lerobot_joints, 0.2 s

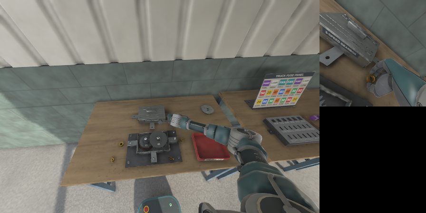R joints 47 39 -79 82 20 -49 69, 599 -164 845, 3 -1 -100, 100 -6 3, 25, tips 15 30 124, 22 70 126, 4 69 125, -12 63 122, -28 66 110. Torso joints 847. Base. Head -8 47. Camera 134 -15 1568, 67 -9 -73, -14 -99 0
{"j1.pos": 47.3, "j2.pos": 39.3, "j3.pos": -79.1, "j4.pos": 81.7, "j5.pos": 20.1, "j6.pos": -48.5, "j7.pos": 69.2, "grip.pos": 26, "thumb_x.pos": 15.4, "thumb_y.pos": 30.1, "thumb_z.pos": 123.8, "index_x.pos": 21.6, "index_y.pos": 69.9, "index_z.pos": 125.6, "middle_x.pos": 4.2, "middle_y.pos": 69.4, "middle_z.pos": 125.2, "ring_x.pos": -12.4, "ring_y.pos": 63.5, "ring_z.pos": 121.8, "little_x.pos": -28.0, "little_y.pos": 65.7, "little_z.pos": 109.5, "t1.pos": 846.7, "forward.pos": 0.0, "left.pos": 0.0, "turn_left.pos": 0.0, "pan.pos": -8.1, "tilt.pos": 46.9}

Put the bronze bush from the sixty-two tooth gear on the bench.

{"j1.pos": 46.3, "j2.pos": 38.5, "j3.pos": -79.0, "j4.pos": 80.3, "j5.pos": 18.8, "j6.pos": -47.4, "j7.pos": 69.8, "grip.pos": 10, "thumb_x.pos": 17.0, "thumb_y.pos": 48.2, "thumb_z.pos": 118.2, "index_x.pos": 20.2, "index_y.pos": 58.0, "index_z.pos": 123.0, "middle_x.pos": 4.6, "middle_y.pos": 62.4, "middle_z.pos": 122.9, "ring_x.pos": -12.4, "ring_y.pos": 64.1, "ring_z.pos": 121.8, "little_x.pos": -28.0, "little_y.pos": 65.6, "little_z.pos": 109.5, "t1.pos": 846.8, "forward.pos": -0.1, "left.pos": 0.0, "turn_left.pos": 0.0, "pan.pos": -8.0, "tilt.pos": 46.9}
